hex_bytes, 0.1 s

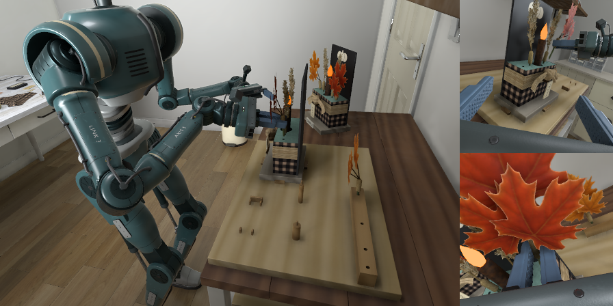R 117 333 720, 98 19 -4, -10 34 -94, 10. L 74 382 1022, 34 -1 -94, -94 1 -34, 110. Base. Camera 545, -3 50 86, 100 7 0

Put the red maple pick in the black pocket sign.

7E780480A7FF7F880CEE6800800800800800800000800800800
